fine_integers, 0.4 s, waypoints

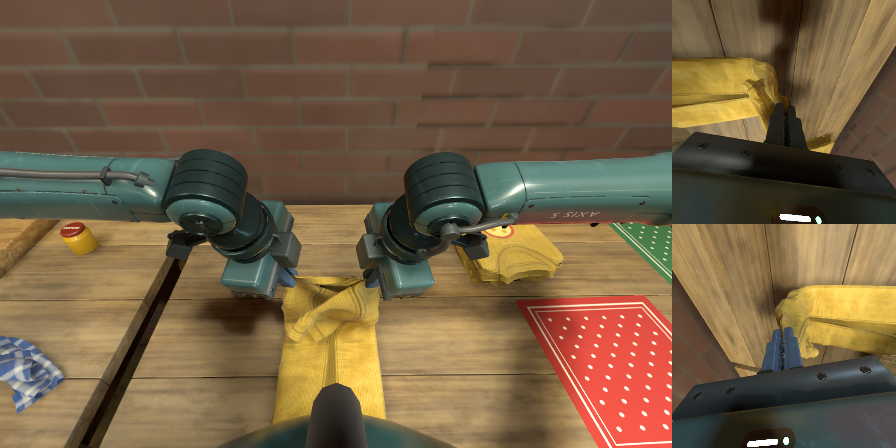R 394 -54 983, 29 20 -94, -93 -17 -32, 4. L 392 72 986, 28 -21 -94, 94 -16 32, 4. Base. Head 0 42. Camera 113 0 1342, 74 0 -67, 0 -100 0
39360,-5375,98266,-21659,17679,-1375,372,39231,7175,98569,21576,17731,1239,372,0,0,0,14,7330

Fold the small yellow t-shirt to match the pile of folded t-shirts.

38548,-5346,98777,-21680,17417,-1514,126,38344,7192,99048,21559,17529,1417,242,-27,-15,-1,14,7358
